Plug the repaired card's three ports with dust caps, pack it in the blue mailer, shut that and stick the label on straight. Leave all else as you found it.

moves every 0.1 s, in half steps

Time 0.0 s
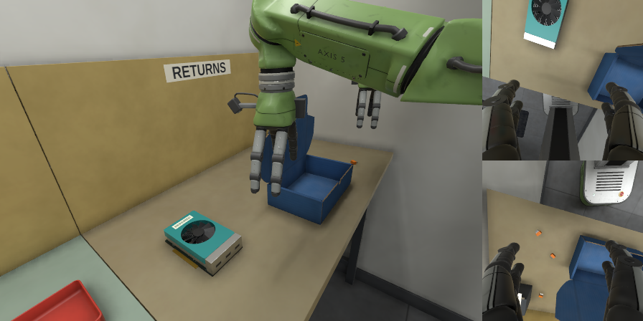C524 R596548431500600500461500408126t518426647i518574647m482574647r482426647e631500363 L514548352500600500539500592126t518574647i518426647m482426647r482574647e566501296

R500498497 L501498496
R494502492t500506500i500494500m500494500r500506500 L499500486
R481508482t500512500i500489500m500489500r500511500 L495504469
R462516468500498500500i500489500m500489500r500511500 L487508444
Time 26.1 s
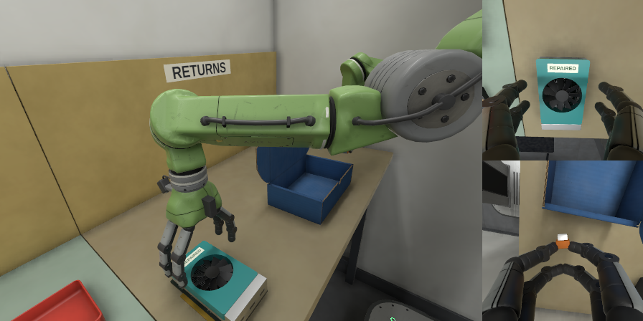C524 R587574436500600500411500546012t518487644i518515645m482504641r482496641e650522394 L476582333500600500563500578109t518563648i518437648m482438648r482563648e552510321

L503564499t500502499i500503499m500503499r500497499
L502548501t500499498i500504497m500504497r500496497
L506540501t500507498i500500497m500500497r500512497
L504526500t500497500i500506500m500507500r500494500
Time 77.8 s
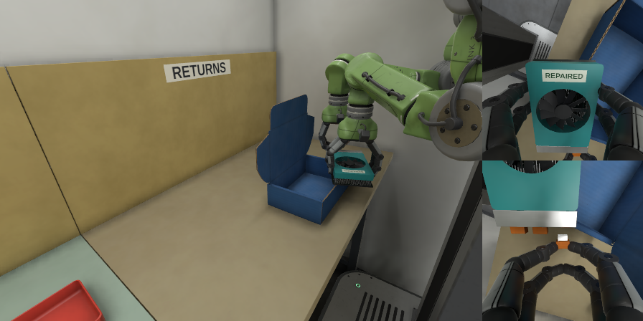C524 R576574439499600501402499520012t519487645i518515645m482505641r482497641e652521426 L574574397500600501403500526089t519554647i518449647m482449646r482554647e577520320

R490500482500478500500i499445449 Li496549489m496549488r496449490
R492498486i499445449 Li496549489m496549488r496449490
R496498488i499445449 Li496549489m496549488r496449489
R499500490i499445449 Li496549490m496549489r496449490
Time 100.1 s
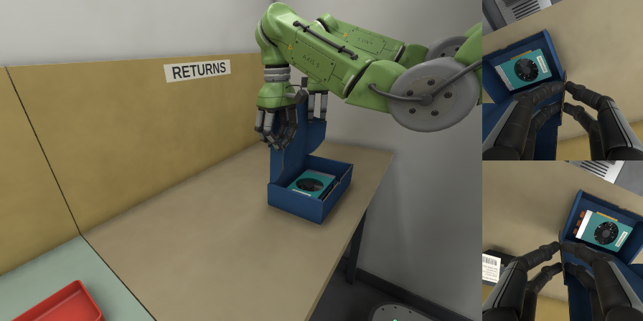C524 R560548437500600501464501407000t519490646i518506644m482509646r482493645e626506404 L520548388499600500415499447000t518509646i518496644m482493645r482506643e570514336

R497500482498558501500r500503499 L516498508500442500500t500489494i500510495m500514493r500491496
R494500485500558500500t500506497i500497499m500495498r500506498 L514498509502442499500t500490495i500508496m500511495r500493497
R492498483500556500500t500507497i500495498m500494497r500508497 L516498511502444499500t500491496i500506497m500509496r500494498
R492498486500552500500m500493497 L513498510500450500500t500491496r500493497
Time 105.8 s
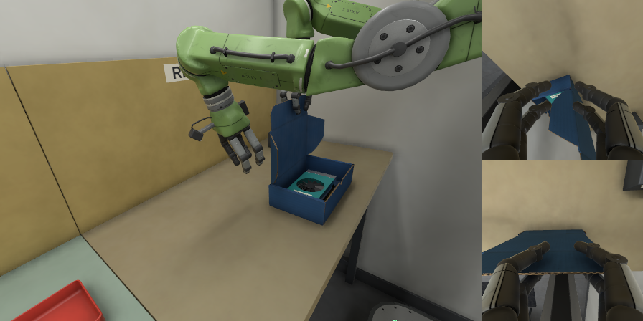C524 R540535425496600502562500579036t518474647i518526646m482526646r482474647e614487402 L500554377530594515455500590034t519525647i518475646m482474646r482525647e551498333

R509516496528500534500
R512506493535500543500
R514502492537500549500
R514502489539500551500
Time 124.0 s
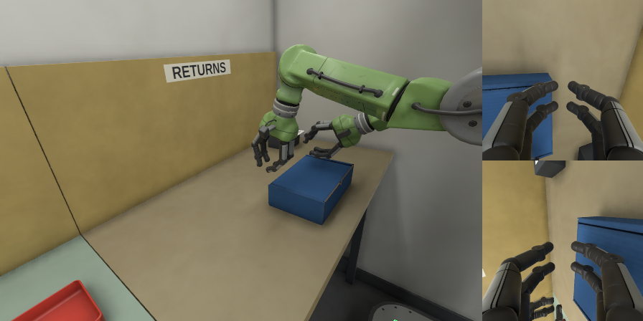C524 R554565424433553552542585468026t518479647i518521646m482521646r482479646e672521389 L515565394476595519425469559014t519515647i518485646m482485646r482515646e581516326

L502498499
hold
R499494508502502503500
R491484527506504508500
R482470556512508516500
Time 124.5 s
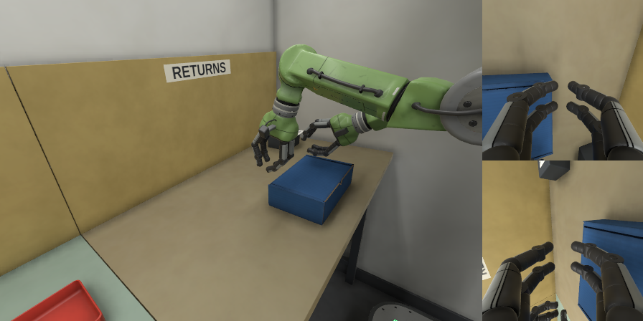C524 R552563429432549554538587470026t518479647i518521646m482521646r482479646e672522388 L515565394476595519425469559014t519515647i518485646m482485646r482515646e581516326

R474456582518512524500
R472446602523512527500
R471440615526508531500
R478444620526502528500
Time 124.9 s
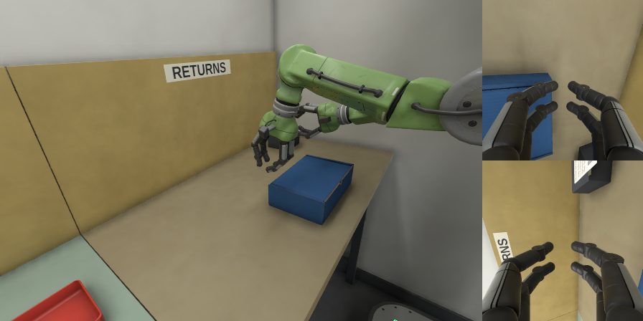C524 R546552451428525565518597483026t518479647i518521646m482521646r482479646e665524387 L515565394476595519425469559014t519515647i518485646m482485646r482515646e581516326

R487458618523496517500
R497482612516490508500
R512510609508486497500
R533540603496488485500
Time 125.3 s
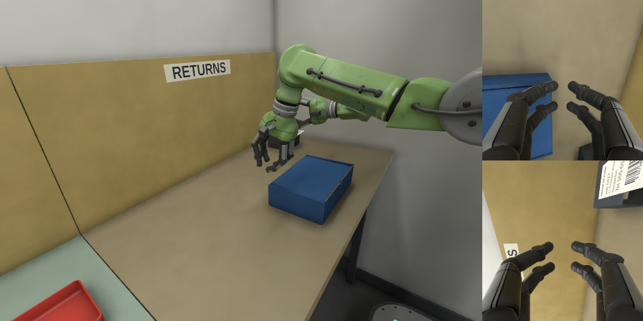C524 R545551473423517561516598493026t518479647i518521646m482521646r482479646e655522390 L515565394476595519425469559014t519515647i518485646m482485646r482515646e581516326

R558562599483490475500
R584582597473494468500
R609596591463498461500e452376586
R628602576459502459500
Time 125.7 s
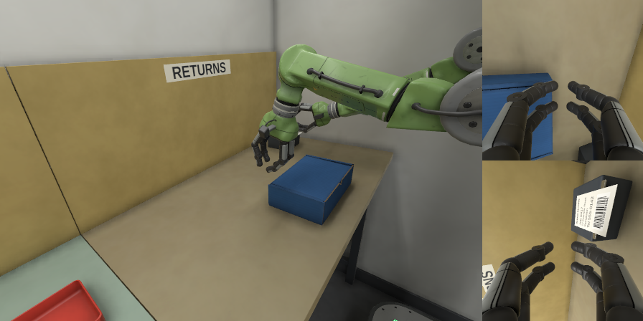C524 R557564489425537555532593481026t518479647i518521646m482521646r482479646e645502402 L515565394476595519425469559014t519515647i518485646m482485646r482515646e581516326

R621594551461506462500
R579556525473506475500
R536526508488504487500
hold
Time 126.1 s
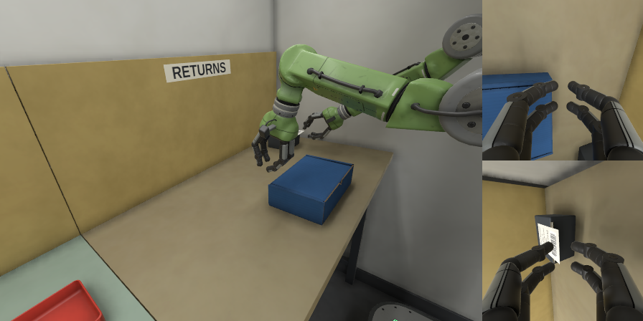C524 R572576495435557549546582465026t518479647i518521646m482521646r482479646e644495409 L515565394476595519426469559014t519515647i518485646m482485646r482515646e581516326

hold
hold
hold
R502500499
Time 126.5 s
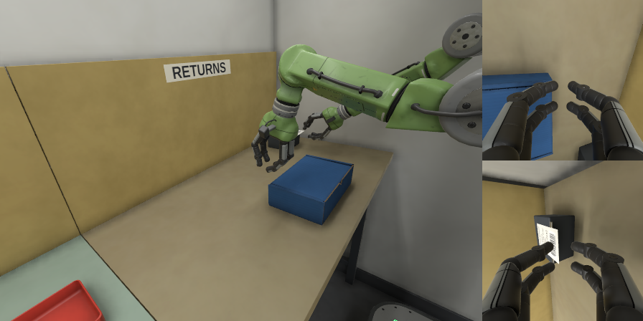C524 R572576495435558550546582465026t518479647i518521646m482521646r482479646e644495409 L515565394476595519425469559014t519515647i518485646m482485646r482515646e581516326

hold
hold
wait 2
R500496497
hold
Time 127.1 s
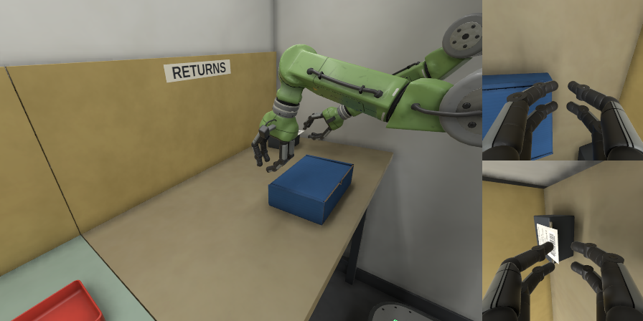C524 R572576495435557550546582465026t518479647i518521646m482521646r482479646e644495409 L515565394476595519425469559014t519515647i518485646m482485646r482515646e581516326

hold
hold
R494502502
R484508509e490516510 Le498498501
R478510517500502500500e486522515 Le498496501
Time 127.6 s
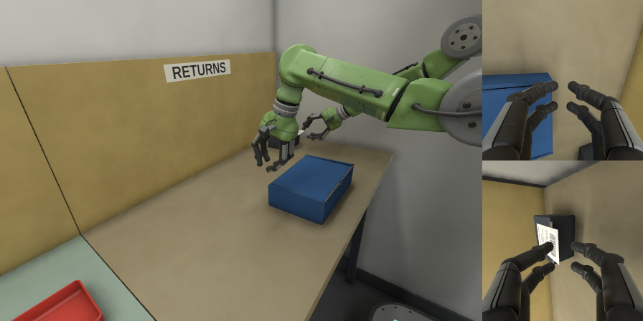C524 R570577496435558550546582465026t518479647i518521646m482521646r482479646e643496410 L515565394476595519426469559014t519515647i518485646m482485646r482515646e581516326

R474510519e483522520 Le498496501
R472506519
R476502518t500503500i500498500m500498500r500502500
R481500514t500505500i500496500m500496500r500504500
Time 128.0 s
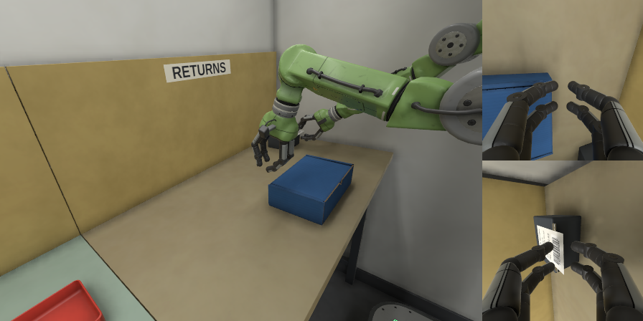C524 R565579500435558550545582465025t518480647i518521646m482521646r482479646e639499415 L515565394476595519425469559014t519515647i518485646m482485646r482515646e581516326

R487498510t500505500
R492498503t500505500i500496500m500496500r500504500
Rt500505500i500496500m500496500r500504500
Rt500505500i500496500m500496500r500504500
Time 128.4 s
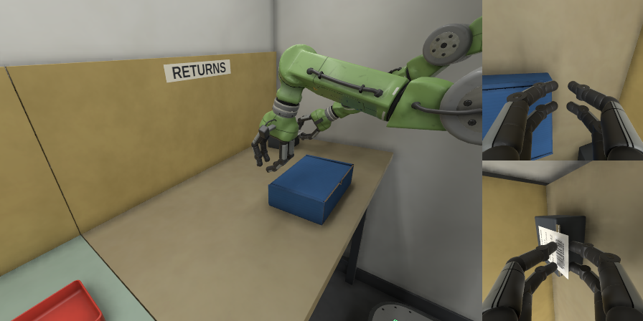C524 R563579502435558550546582465014t518486647i518516646m482516646r482484646e638499417 L515565394476595519425469559014t519515647i518485646m482485646r482515646e581516326

Rt500505500i500496500m500496500r500504500
Rt500505500i500496500m500496500r500504500
Rt500505500i500496500m500496500r500504500
Rt500505500i500496500m500496500r500504500
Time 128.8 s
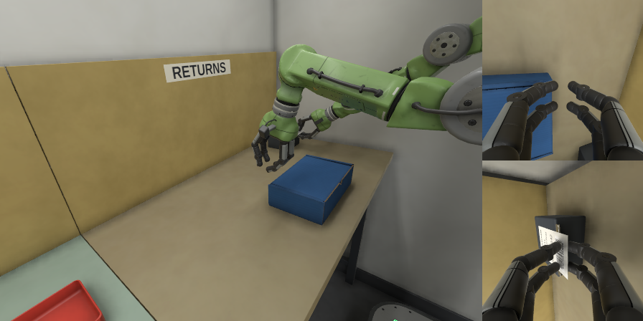C524 R563579502435558550546582465004t518492647i518512646m482512646r482488646e638499417 L515565394476595519425469559014t519515647i518485646m482485646r482515646e581516326

Rt500504500i500496500m500496500r500504500
R502494499t500500499i500500501m500496500r500504500
R503488498t500499500i500501500m500500501r500505500
R505480496m500501500r500505500
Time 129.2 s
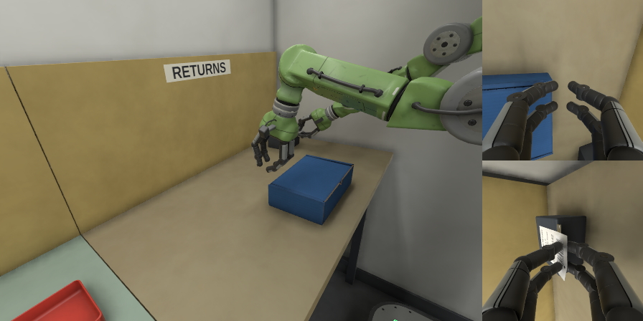C524 R563578501435558550545582465002t518493647i518511647m482509647r482492647e638498416 L515565394476595519425469559014t519515647i518485646m482485646r482515646e581516326

R504472495t500506498i500492497m500494497r500505497
R505464494t500510496i500486494m500487494r500510494
R508456491t500513494i500482492m500482491r500513492
R514446489m500485493r500513493
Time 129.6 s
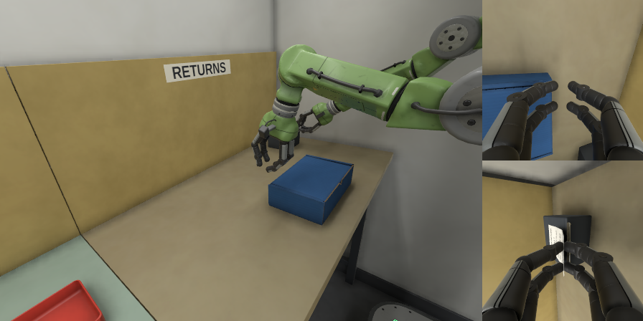C524 R564571501436558550546582465000t518496646i518508646m482507646r482495645e640494414 L515565394476595519425469559014t519515647i518485646m482485646r482515646e581516326

R513440488
R513438488
R513440488
R511450492
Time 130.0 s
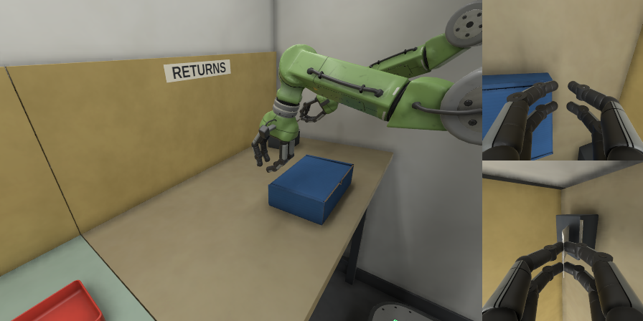C524 R567559498436558550546582465000t518496646i518508646m482507646r482495645e644489408 L515565394476595519425469559014t519515647i518485646m482485646r482515646e581516326

R508464494
R505480496
hold
hold
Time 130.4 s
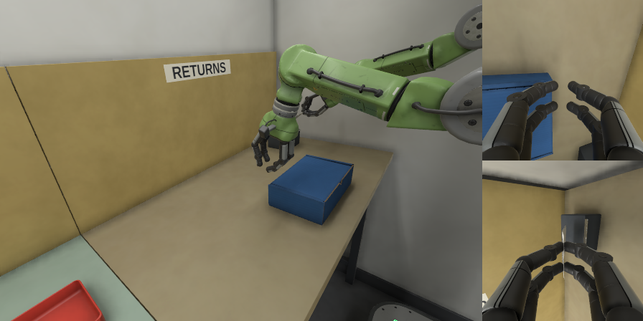C524 R568554498436558550546582465000t518496646i518508646m482507646r482495645e646490405 L515565394476595519425469559014t519515647i518485646m482485646r482515646e581516326

R502498499501500502500
hold
hold
R488500491504500505500e502522493 Le498498501
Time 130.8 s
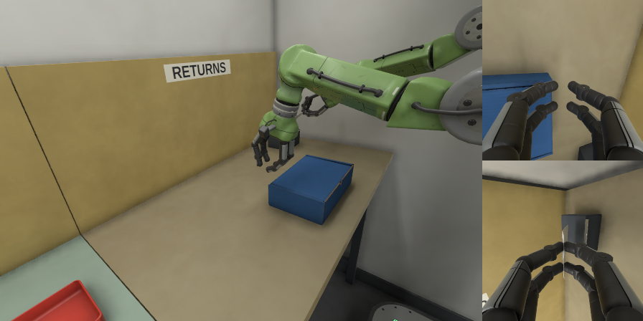C524 R568554498435557550545582465000t518496646i518508646m482507646r482495645e646490405 L515565394476595519425469559014t519515647i518485646m482485646r482515646e581516326

R472500483510500513500e504538485 Le498496501
R452502473516500521500
R438500464521500527500
R431500452525500529500
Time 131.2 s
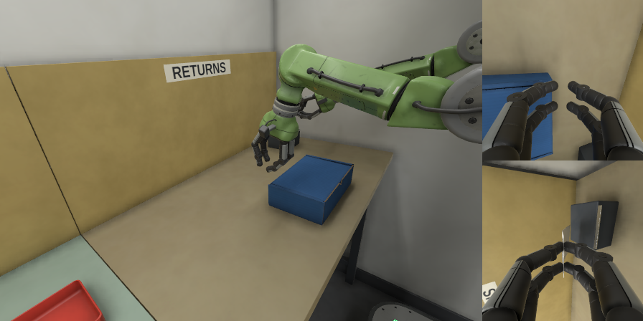C524 R558554493429543555534590473000t518496646i518508646m482507646r482495645e647500401 L515565394476595519425469559014t519515647i518485646m482485646r482515646e581515326

R434498442525500529500
R440494430521500527500
R447492420517500522500
R457492410512498516500
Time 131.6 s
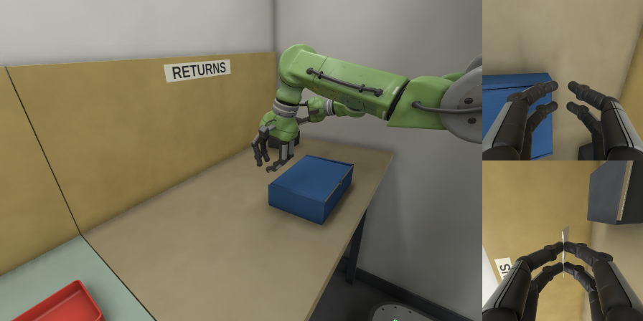C524 R545553480423521561517598487000t518496646i518508646m482507646r482495645e649516394 L515565394476595519425469559014t519515647i518485646m482485646r482515646e581515326

R466492405507498510500
R475494401501500502500
R483498398495500494500m500487494r500512494
R493502395490498487500
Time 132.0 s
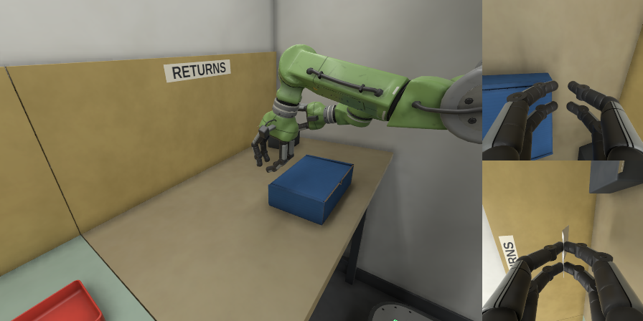C524 R539552459423519561515598488000t518496646i518508646m482507646r482495645e653513390 L515565394476595519425469559014t519515647i518485646m482485646r482515646e581515326

R499504393488498484500
R505504394484500482500
R509504396483500480500e513452498
R515502398484500479500e523478497 Le500504497
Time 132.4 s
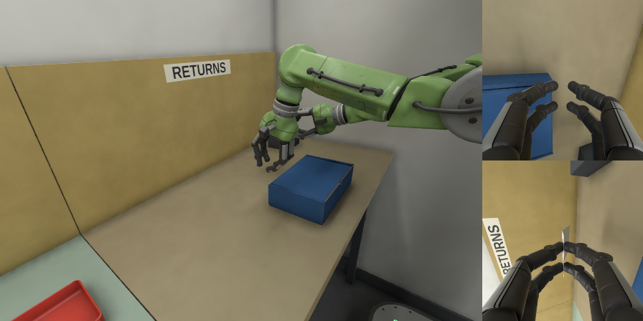C524 R540554437427535558527594478000t518496646i518508646m482507646r482495645e656500389 L515565394476595519425469559014t519515647i518485646m482485646r482515646e581515326

R524502399486500481500e528494501
R531502401486500485500e532506503 Le500500500
R534498406488500487500e530512507 Le500496500
R536498412488500487500e523512510 Le500506497
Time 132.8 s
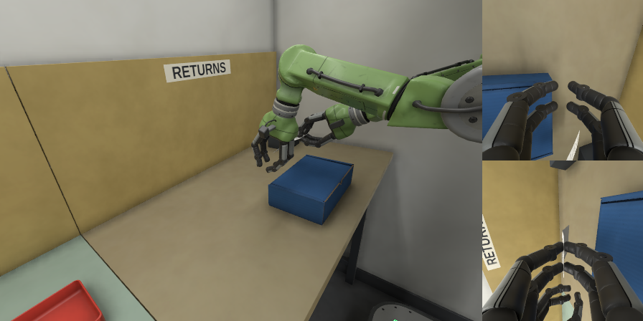C524 R546555417432549555538587470000t518496646i518508646m482507646r482495645e662501390 L515565394476595519426469559014t519515647i518485646m482485646r482515646e581515326

R532498420490500487500e513506510
R524498436493500490500e504508509 Le498500501
R516498455494502495500
R507498477
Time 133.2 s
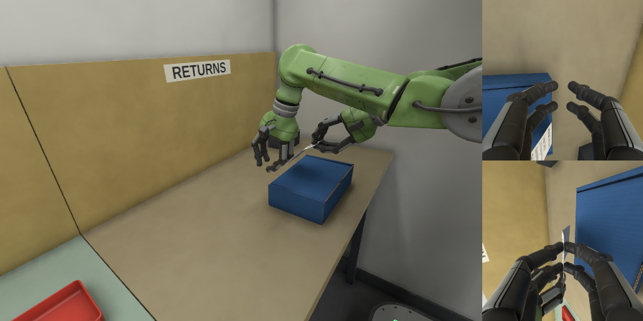C524 R552555403436557552544582465000t518496646i518508646m482507646r482495645e664502392 L515565394476595519425469559014t519515647i518485646m482485646r482515646e581515326

hold
R502498499500500500500
hold
hold
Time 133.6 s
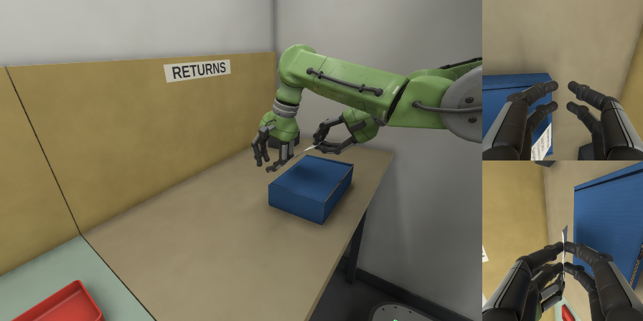C524 R552555402436557552544582464000t518496646i518508646m482507646r482495645e664502392 L515565394476595519425469559014t519515647i518485646m482485646r482515646e581515326

R500502500502500499500
R500504503
R500508503503498498500
R501514504503498498500
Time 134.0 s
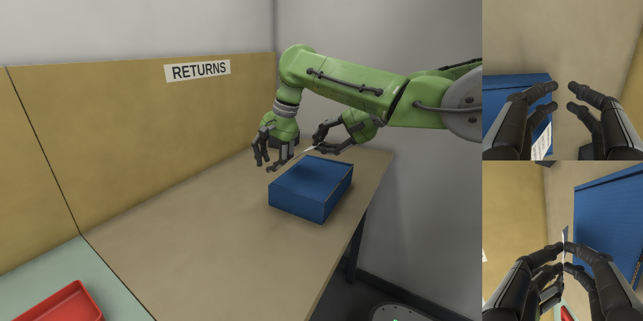C524 R552556402437557552546582465000t518496646i518508646m482507646r482495645e664502392 L515565394476595519425469559014t519515647i518485646m482485646r482515646e581515326

R501518504503498498500 L507500502
R501518502 L510500507
R502520499t500511494i500484492m500488495r500511495 L520502517
R502522499 L531504527
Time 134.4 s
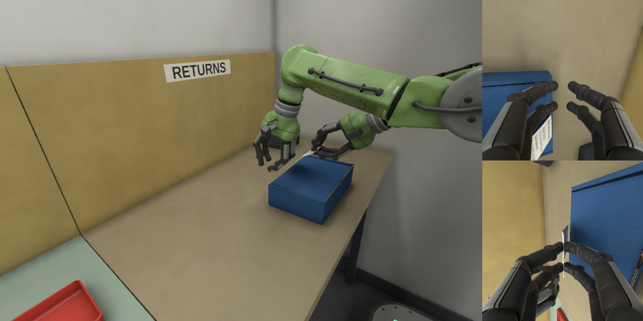C524 R552560403437557552547582467000t518496646i518508646m482507646r482495645e663504391 L517565396476595519425469559014t519515647i518485646m482485646r482515646e582515326

R505524496 L538504534
R508522494 L541504537
R513522490 L541504537501502502500
R514522489 L541506534
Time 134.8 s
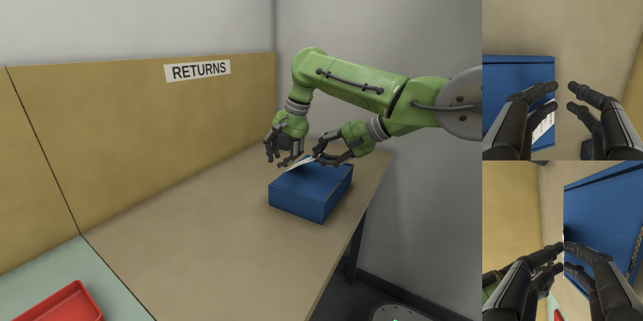C524 R553565402437557552547582467000t518497646i518508646m482507646r482495645e663506392 L525566404475595519426469560014t519515647i518485646m482485646r482515646e583516328

R514522489 L542512529
R514522489 L543516527
R512522489 L542516526
R510524490 L541516524
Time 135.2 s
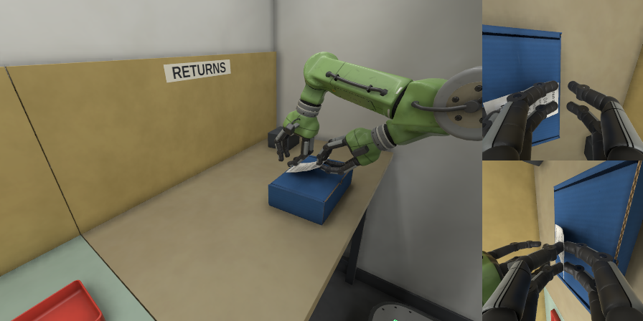C524 R556570400437557552547582467000t518497646i518508646m482507646r482495645e663507392 L533569410475595519426468560014t519515647i518485646m482485646r482515646e584516330

R510520493 L536518518
R510518493 L527520512
R506512495 L515522504
R504506495 L509520498
